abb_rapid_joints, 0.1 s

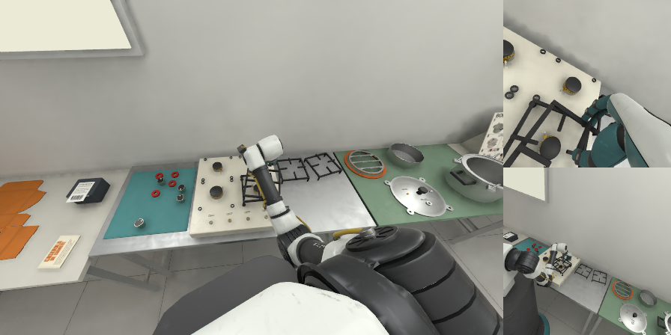R joints 17 6 101 -8 -95 29, 481 -298 170, -14 9 -99, 84 -52 -16, 43, tips 15 17 125, 24 75 125, 6 75 125, -10 42 56, -22 42 51. Torso joints 460. Base. Head -26 49. Camera 62 -33 760, 59 -29 -75, -44 -90 0
MoveAbsJ [17.5,6.2,101.2,-7.9,-94.8,29.1], vmax, fine, tool0;
g_MoveTo 42.6;
Set_thumb [14.9,17.2,124.6];
Set_index [23.7,74.8,125.4];
Set_middle [5.9,74.8,125.2];
Set_ring [-9.9,42.4,56.1];
Set_little [-21.7,41.8,50.7];
Set_torso [460.3];
Set_base [0.0,0.0,0.0];
Set_head [-25.8,48.8];

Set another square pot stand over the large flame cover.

MoveAbsJ [17.9,6.4,101.1,-7.6,-95.4,29.1], vmax, fine, tool0;
g_MoveTo 27.6;
Set_thumb [15.9,48.2,116.6];
Set_index [21.8,58.8,122.0];
Set_middle [5.5,59.8,120.9];
Set_ring [-10.4,41.9,56.7];
Set_little [-21.4,41.8,50.6];
Set_base [-4.6,-18.2,5.3];
